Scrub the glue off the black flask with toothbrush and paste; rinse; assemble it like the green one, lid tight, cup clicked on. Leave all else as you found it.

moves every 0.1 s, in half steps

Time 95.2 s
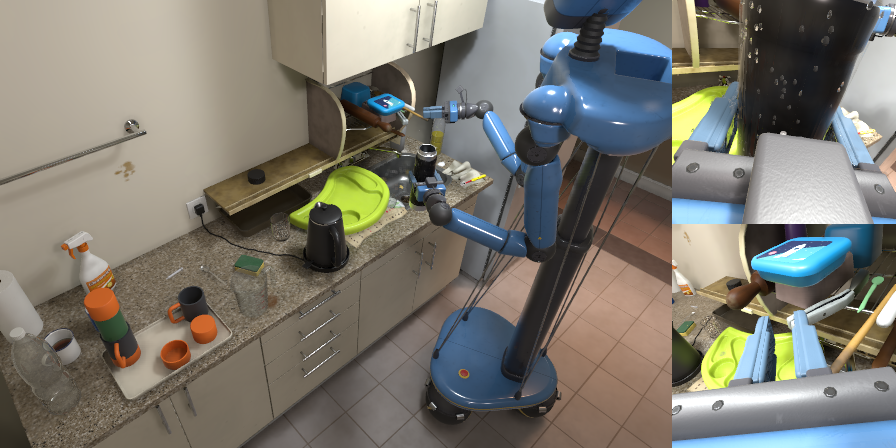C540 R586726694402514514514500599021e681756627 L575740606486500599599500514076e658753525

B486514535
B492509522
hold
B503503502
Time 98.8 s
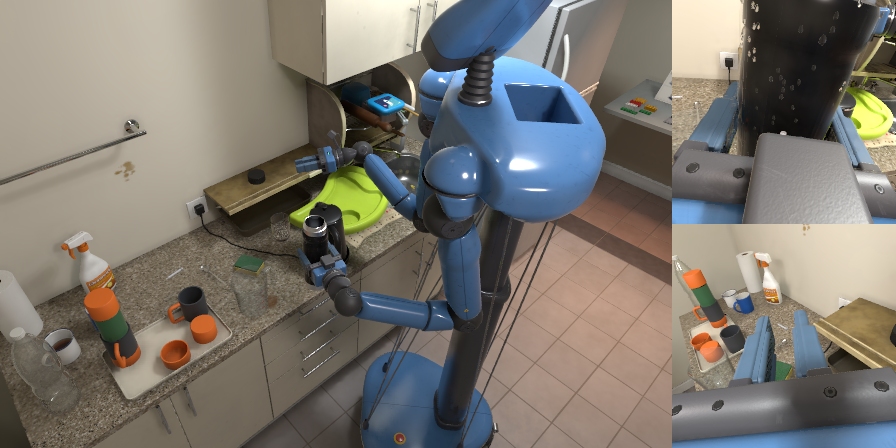C540 R463727602402515485485500599028e574756566 L480740514457500590590500543076e584753460

R464536554499506487500
R447552575498508479525
R437560586497512473500
R434560589498514470524
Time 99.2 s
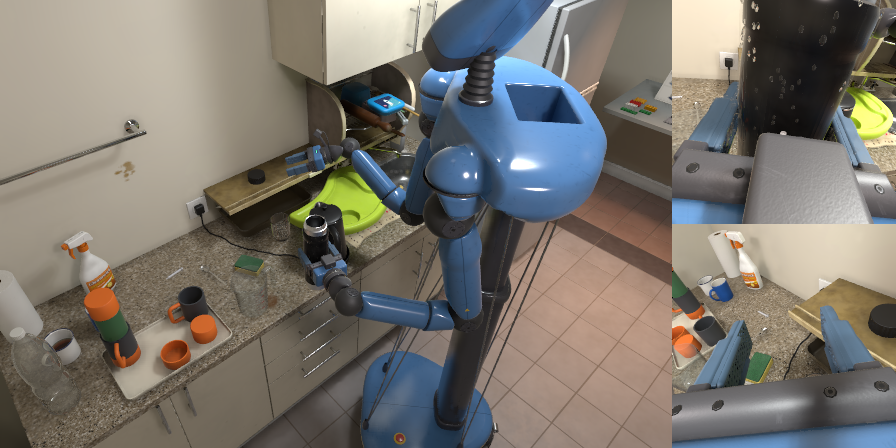C540 R452738617405529490491503600067e563755576 L480740514457500590590500543076e584753460

R434560589499516468500
R436560590500518465513
R438560589501518467500
R440560589500518470500
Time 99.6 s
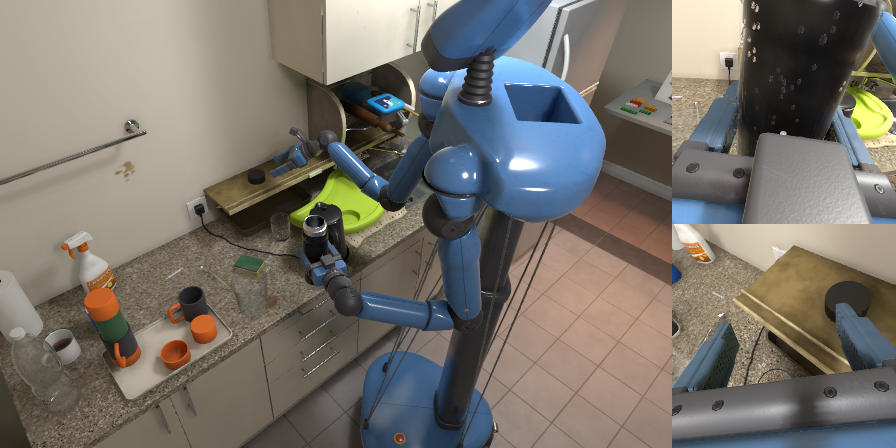C540 R437751637414551501504505600094e546750589 L480740514457500590590500543076e584753461

R441560586502520473500
R445556580505518476500
R460544559505514481500
R475528539503512488500
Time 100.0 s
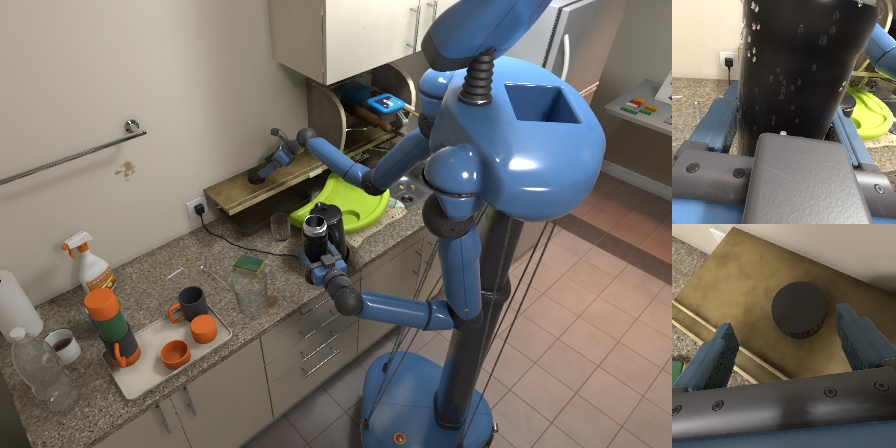C540 R426763654425565512517501599094e532741599 L480740514457500590590500543076e584753460

R488512518
hold
hold
hold
